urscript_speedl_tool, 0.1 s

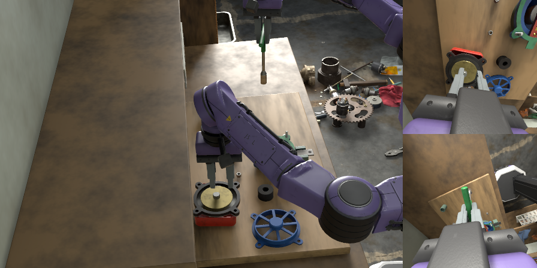R 106 767 1364, 0 100 0, 98 0 -18, 11. L -20 885 953, 0 100 0, 100 0 -5, 28. Base. Camera 982, -5 62 78, 100 7 0

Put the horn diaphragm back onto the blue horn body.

speedl(in_tool([0.000, 0.000, 0.000, 0.00, 0.00, 0.00]), a=5) # right
rq_move(255) # right
speedl(in_tool([-0.012, -0.009, 0.007, -0.06, -0.01, 0.01]), a=5) # left
rq_move(179) # left
set_base([0.000, 0.000, 0.00])
